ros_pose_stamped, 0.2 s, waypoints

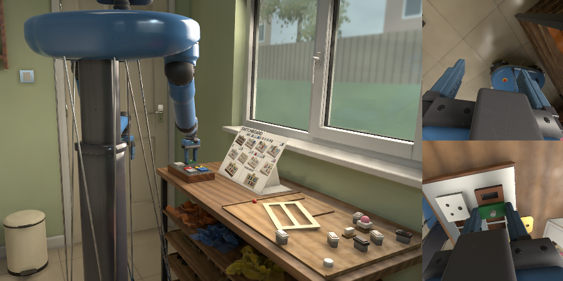R 639 -19 68, 0 0 -100, 78 -63 0, 44. L 535 350 77, 0 0 -100, 0 -100 0, 94. Base. Camera -1127 -789 548, 92 34 -18, 35 -94 2
right_pose: {position: {x: 0.6386, y: -0.0195, z: 0.0681}, orientation: {x: -0.902, y: -0.432, z: 0.002, w: 0.001}}
right_gripper: {position: 0.0438}
left_pose: {position: {x: 0.5347, y: 0.3499, z: 0.0768}, orientation: {x: -1.000, y: 0.000, z: 0.000, w: 0.000}}
left_gripper: {position: 0.0940}
base: {forward: 0.0000, left: 0.0000, turn_left: 0.000}

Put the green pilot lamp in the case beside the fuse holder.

right_pose: {position: {x: 0.6386, y: -0.0195, z: 0.0561}, orientation: {x: -0.902, y: -0.432, z: -0.002, w: -0.005}}
right_gripper: {position: 0.0343}
left_pose: {position: {x: 0.5346, y: 0.3504, z: 0.0766}, orientation: {x: -1.000, y: 0.000, z: 0.000, w: 0.000}}
base: {forward: -0.0004, left: -0.0003, turn_left: 0.000}
